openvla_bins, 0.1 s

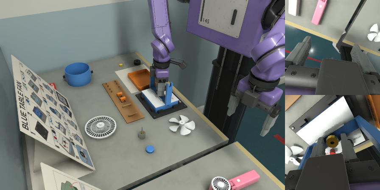R 76 -22 1015, 0 79 61, -5 -61 79, 38. L 298 71 662, 0 79 61, -63 -47 61, 94. Base. Camera 668, 0 -79 -61

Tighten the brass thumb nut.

128 128 128 128 94 102 103 128 128 128 128 128 128 255 128 128 128
